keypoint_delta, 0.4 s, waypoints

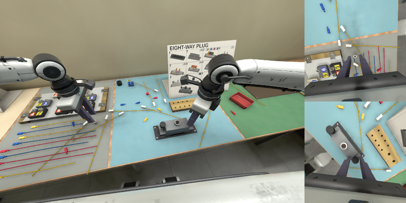R 182 407 235, 0 100 0, 59 0 81, 38. L -289 415 258, 0 100 0, 16 0 -99, 33. Base. Head -6 50. Camera 486, 0 76 65, 100 0 0

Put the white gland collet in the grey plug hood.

R504475501501500500501500500 L494526500499499501499499501 E500500
